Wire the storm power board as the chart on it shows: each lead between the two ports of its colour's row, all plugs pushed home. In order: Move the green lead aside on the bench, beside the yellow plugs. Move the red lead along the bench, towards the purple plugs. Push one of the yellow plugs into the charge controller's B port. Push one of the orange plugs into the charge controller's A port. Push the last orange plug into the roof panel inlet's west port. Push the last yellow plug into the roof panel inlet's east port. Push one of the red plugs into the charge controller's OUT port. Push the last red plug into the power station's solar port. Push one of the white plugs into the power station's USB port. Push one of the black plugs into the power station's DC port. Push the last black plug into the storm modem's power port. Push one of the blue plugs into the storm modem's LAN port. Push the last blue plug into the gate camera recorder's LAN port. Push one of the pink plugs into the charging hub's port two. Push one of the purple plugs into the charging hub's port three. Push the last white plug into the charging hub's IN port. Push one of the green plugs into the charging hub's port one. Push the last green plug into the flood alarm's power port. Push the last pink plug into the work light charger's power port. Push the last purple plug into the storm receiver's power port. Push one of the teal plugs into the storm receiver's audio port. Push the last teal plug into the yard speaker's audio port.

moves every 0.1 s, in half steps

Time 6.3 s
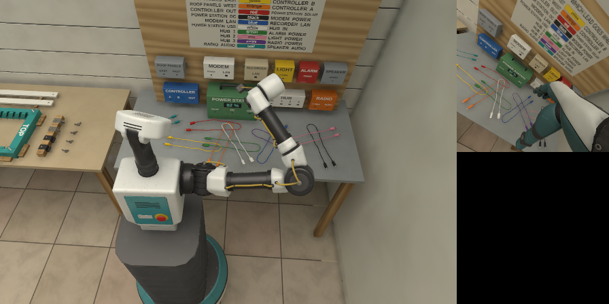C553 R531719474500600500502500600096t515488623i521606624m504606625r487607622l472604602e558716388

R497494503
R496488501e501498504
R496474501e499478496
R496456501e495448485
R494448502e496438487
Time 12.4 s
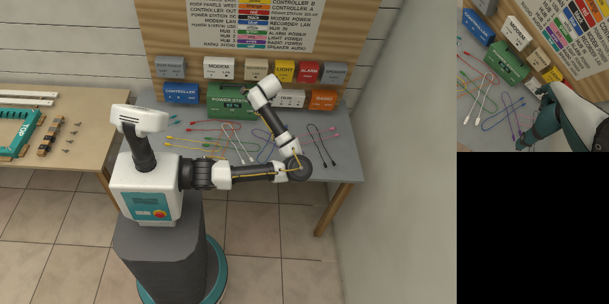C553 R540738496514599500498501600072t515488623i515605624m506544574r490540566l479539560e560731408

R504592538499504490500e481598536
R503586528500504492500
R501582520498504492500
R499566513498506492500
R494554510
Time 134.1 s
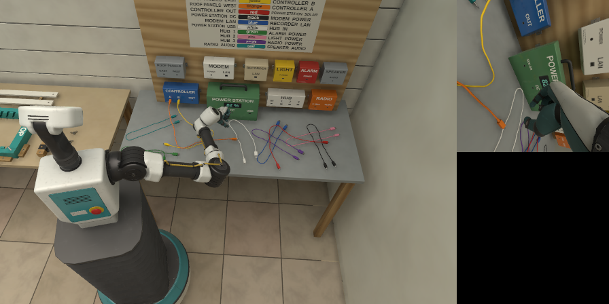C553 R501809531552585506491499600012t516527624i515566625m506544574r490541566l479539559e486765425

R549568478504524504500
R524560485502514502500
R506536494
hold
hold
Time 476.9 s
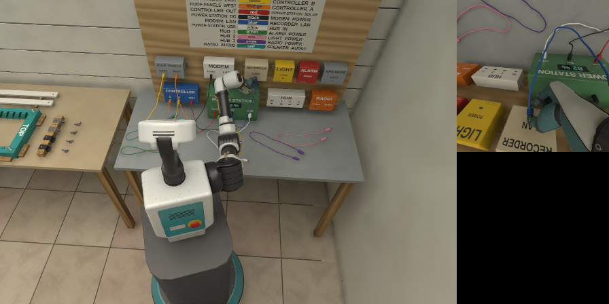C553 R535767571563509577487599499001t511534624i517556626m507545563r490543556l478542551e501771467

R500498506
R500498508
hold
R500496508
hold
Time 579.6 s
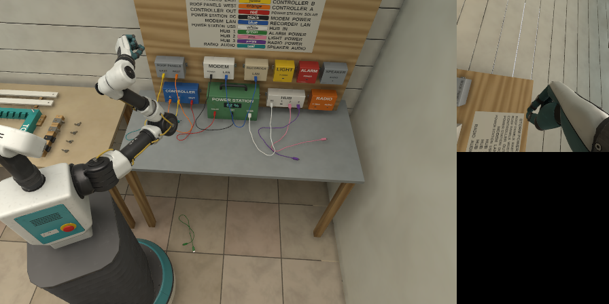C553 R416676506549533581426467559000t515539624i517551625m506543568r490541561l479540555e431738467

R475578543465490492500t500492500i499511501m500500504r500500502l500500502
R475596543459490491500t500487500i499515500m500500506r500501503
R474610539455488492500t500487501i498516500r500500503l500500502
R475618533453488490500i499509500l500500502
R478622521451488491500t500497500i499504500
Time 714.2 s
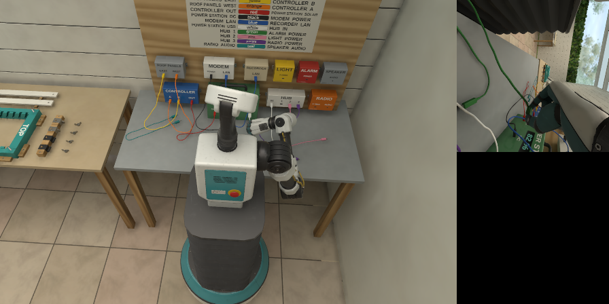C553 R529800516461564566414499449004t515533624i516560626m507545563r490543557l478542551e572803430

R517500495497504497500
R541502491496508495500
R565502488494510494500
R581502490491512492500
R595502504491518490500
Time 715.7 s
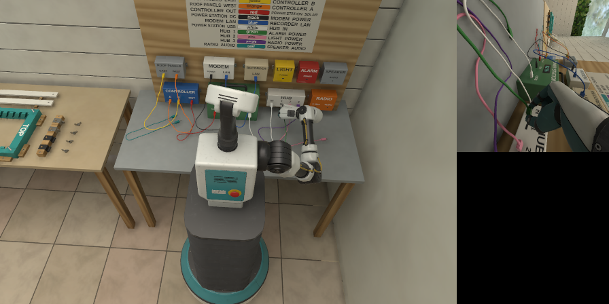C553 R576810555494563577400495496003t513534624i517559626m507545563r490543556l478542551e589790444

R495516560t503518494
R492506534
hold
R498496499t503513496i502486495
Rt502508498i501490497
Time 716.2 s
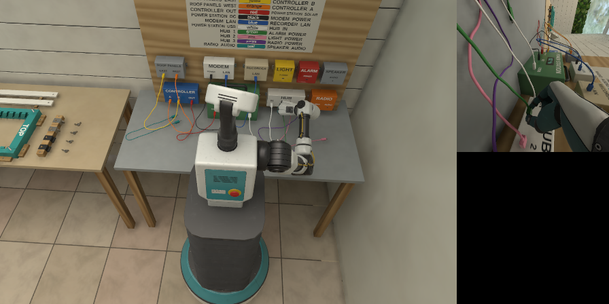C553 R576812563495563578400495497004t514534624i516560626m507545563r490543556l478542551e583789453

Rt502509497
Rm500500501
hold
hold
hold
hold
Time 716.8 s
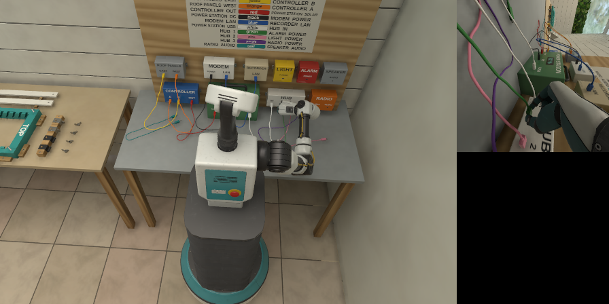C553 R576812563495563578400495497004t514533624i515560626m507545563r490543556l478542551e583789453

R497496497
hold
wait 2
R497498503498510494500
R495498510497518490500
R493496512498514492500t502511497
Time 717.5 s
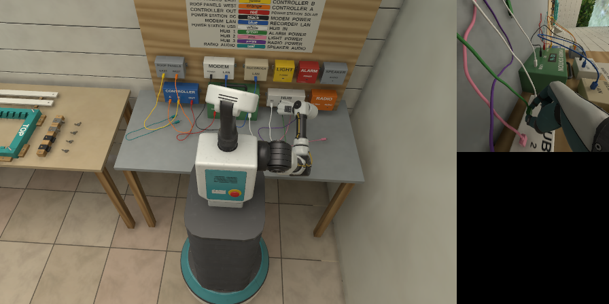C553 R576812565503564577400499505004t514533624i515560626m507545563r490543556l478542551e581791453

R495494510t502510497
R500496506
hold
R498496501
hold
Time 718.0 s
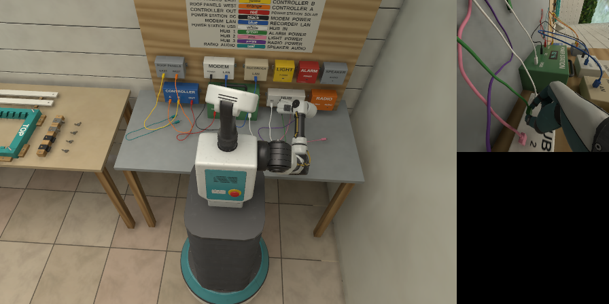C553 R576812566504564577400500505004t515533624i515560626m507545563r490543556l478542551e579791454

hold
hold
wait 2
R501496498502496501500
R505496496502490501500
R504494499
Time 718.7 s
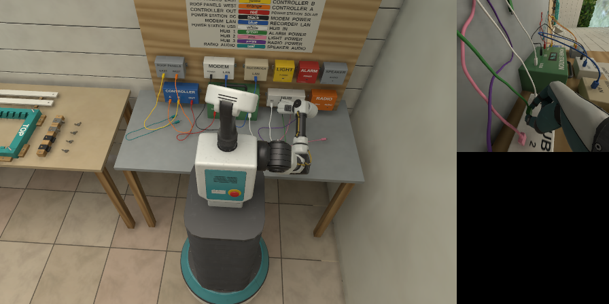C553 R576812566502563578400499503004t515533624i515560626m507545563r490543556l478542551e580790454

R501494502
R497496505
R498496507500498500500
R499496509
R500496508500496500500
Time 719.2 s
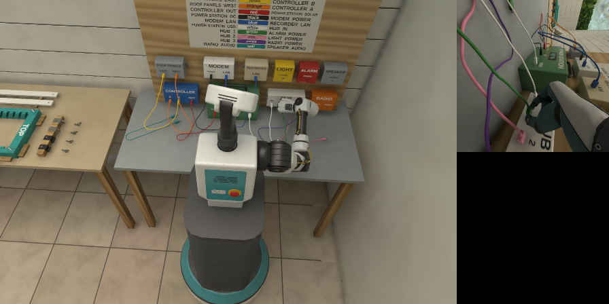C553 R576812568499563578400499500004t515533624i515560626m507545563r490543556l478542551e580789457

R500496508498496501500
R500496508498496501500
hold
Rt500510498i502489497
Rt499512497i502487496
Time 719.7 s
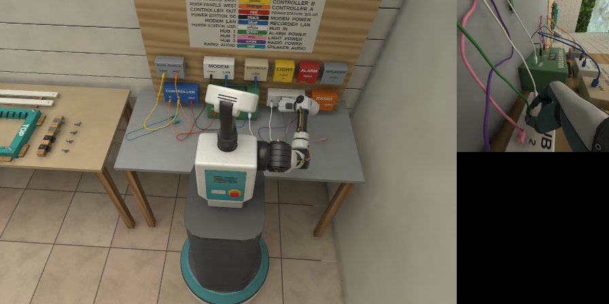C553 R577812569497564577400499498004t515533624i516560626m507545563r490543556l478542551e580787460

Rt500514496i503485495
Rt500516495i502484494m500500499
R499496502t501518494i503481493
R497496505t502519494
R498496507
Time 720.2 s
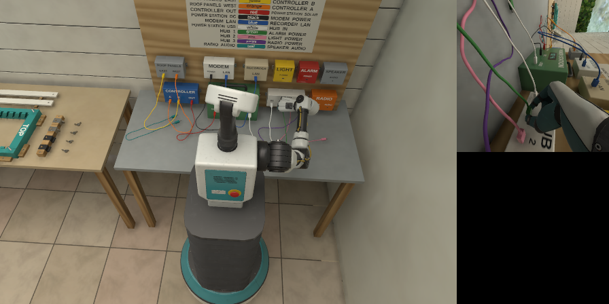C553 R577812570497564577400499498004t515533624i516559626m507545563r490543556l478542551e579787460

hold
Rt501518494
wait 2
R498496507502498499500t502527489i504473488m500500501
R499496509t503532485i506468484
R498496513500498500500t503533485i505467484
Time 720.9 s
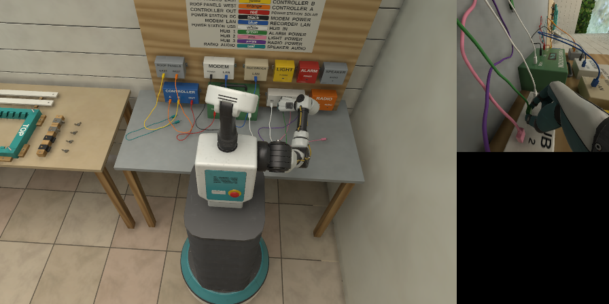C553 R577812570496564577400499496003t515534624i517559626m507545563r490543556l478542551e579786461

R499496517500498500500t503532485i505467483
R500496521m500500499
R498496521
R498498520
hold
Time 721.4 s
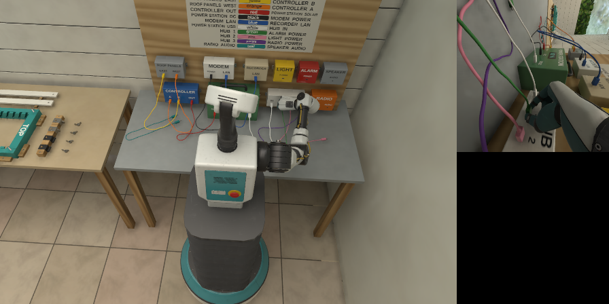C553 R577812572495564576400498495002t517535624i517560626m507545562r490543556l478542551e578784464

R500496513
R500496513502500499500t500530486
hold
hold
R499500502500500500500
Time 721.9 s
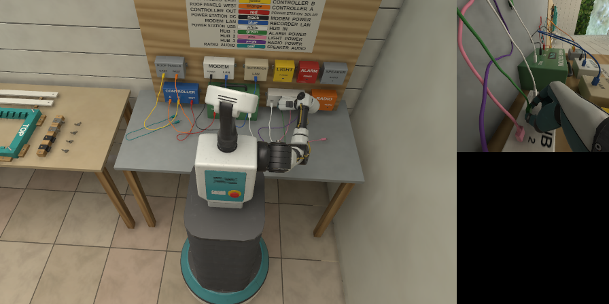C553 R577812572495564576400498495002t517536624i517561626m507545562r490543556l478542551e579784465

hold
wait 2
Ri506465482
R498498501500500500500
hold
hold
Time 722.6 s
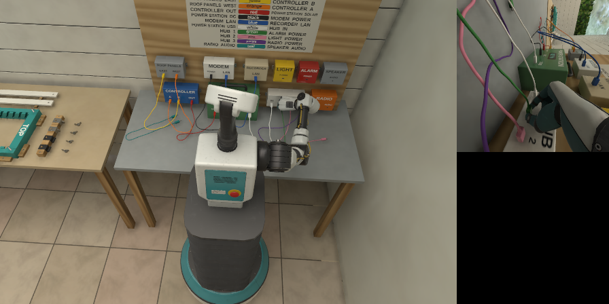C553 R577812572494565576400498495002t516536624i516561626m507545562r490543556l478542551e579784464

R498496501
R498496499
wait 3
Rt500527488i506468484
Rt500513496i503485495
Rt500499500i500501500
Rt500498500i499502500
Rt500496500i499504500
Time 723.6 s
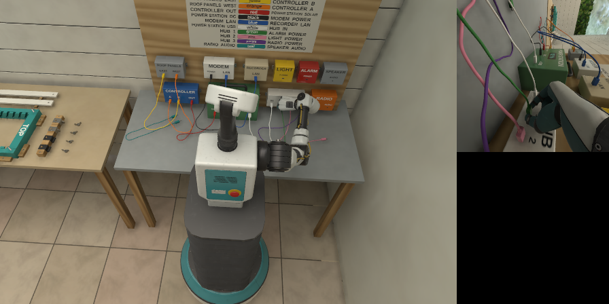C553 R577812571495565576400498495005t516534624i516563627m507545562r490543556l478542551e579785463

Rt499490500i499508499m500500502r500499502l500499501
Rt500490500i500507498m500499507r500500504l501498505
Rt500495500i500504499m500500506r500499504l500499504
Rt500501501i500498500m499499509r500498508l501498507
R499488490502500499500t500507499i500493499r500498506
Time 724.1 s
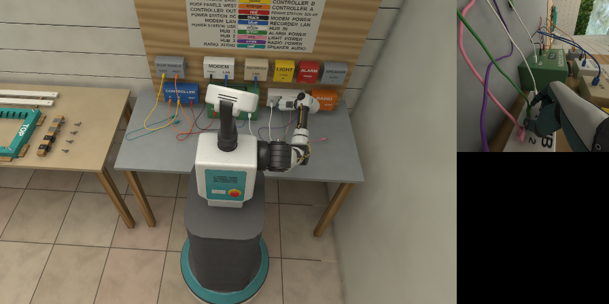C553 R577812572495565576400498495017t515525624i515570625m507544570r490541561l478540556e579784464

R500478479501502498500t500502500i500499500r500499505
R499466456501502498500i500499500m500500502
R496456432
R484456407495498497500
R471460392488494493500
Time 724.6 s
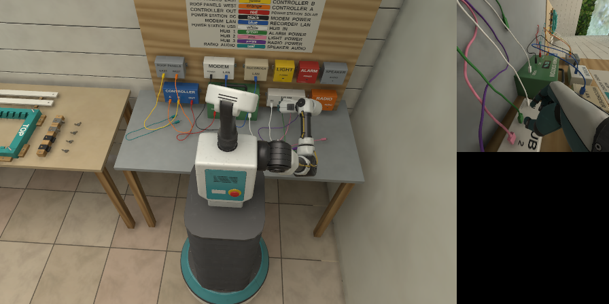C553 R575804556496566575400500495012t515527624i515567625m506543574r490540566l479539559e586788450

R456472386481492491500
R451484388478492488500
R444492387475494487500
R441496389475494487500
R430500396476494491500
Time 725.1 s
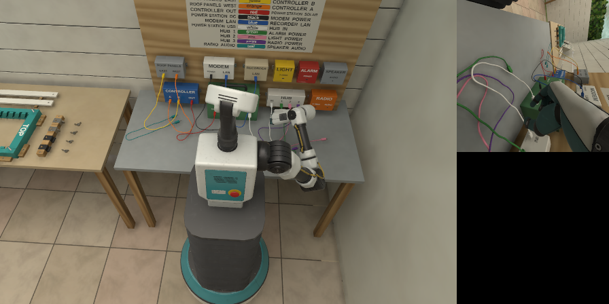C553 R563801528500579562401510488012t515527624i515567625m506543574r490540566l479539559e592791433

R419504408480494496500
R410518438485498505500
R409534469487502512500
R417554496490504514500
R431564507491502513500
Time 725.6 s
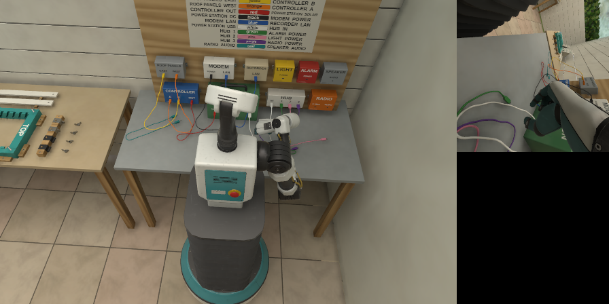C553 R542810517495585552401502488012t515527624i515567625m506543574r490540566l479539559e569804429

R452568506492500509500
R470562503495500506500
R485540500
R494518500
hold
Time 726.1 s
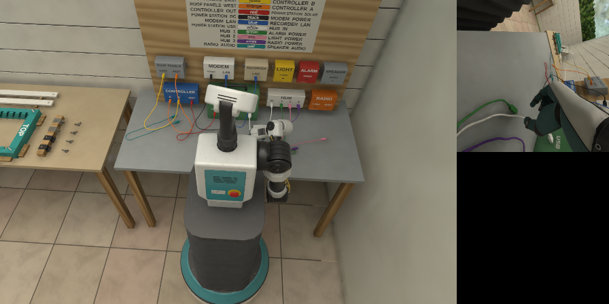C553 R537821517492586550401498488012t515527624i515567625m506543574r490540566l479539559e556807427

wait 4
R498498501
R499498502
hold
hold
hold
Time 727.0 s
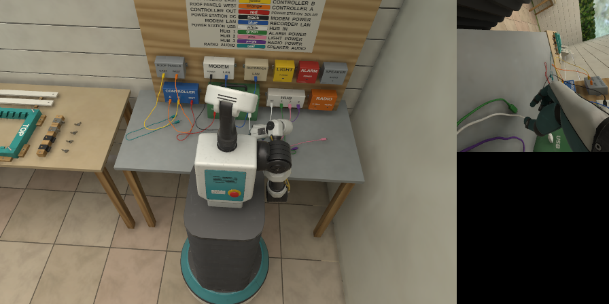C553 R537821518492586550401498488012t515527624i515567625m506543574r490540566l479539559e556807427

R500506487513502500500
R501514475526504502500
R501518464533504505500
R501516464535502504500
R502518466535502504500
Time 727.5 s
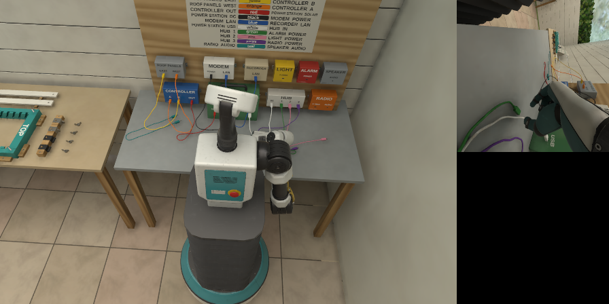C553 R537824513491574566401498489012t515527624i515567625m506543574r490540566l479539559e560807411

R501516470533502505500
R500510481520502502500
R500502494509502501500
hold
R497500503500500500500
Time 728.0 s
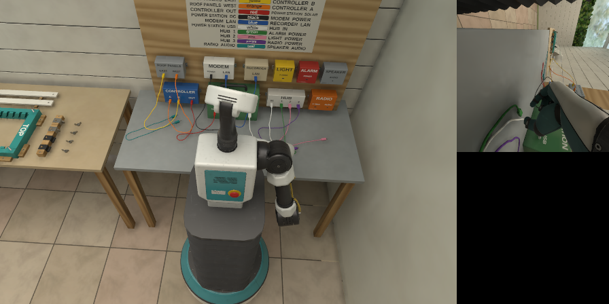C553 R538826509491563577400497491012t515527624i515567625m506543574r490540566l479539559e564804398

hold
hold
hold
R498500501491496499500t500502500i500497500
R499504502484492496500t500506499i500493499m500500498r500500498l500501498
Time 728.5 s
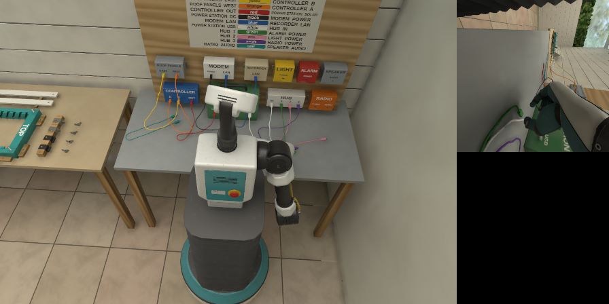C553 R538827509490566575401497489011t515528624i515565625m506543574r490540566l479539559e564804399

R497506505480492496500t500502500i500497500m500501500r500500499l500501500
R497508505482492497500t500499500i500502500r500500501l500500501
R496512501494494500500m500500501r500500501
R499516498509498501500
R499520496518500503500
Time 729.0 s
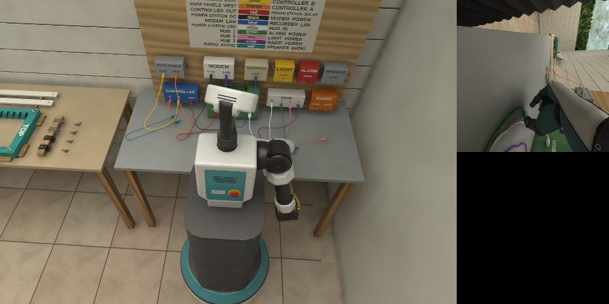C553 R538830509487569571401498485011t515528624i516566625m506544574r490540566l478539560e564805404

R499518496520500502500
R497512503513500502500
R497508509
R495504518
R494500523
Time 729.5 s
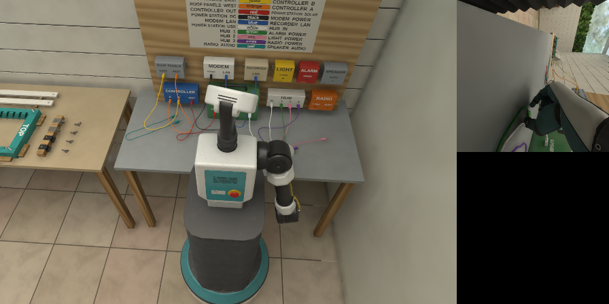C553 R537833511486563576401497484011t515528624i516566625m506544574r490540566l478539560e564805402

R494500523
R495500518
R496504514
R496508507
R497506505
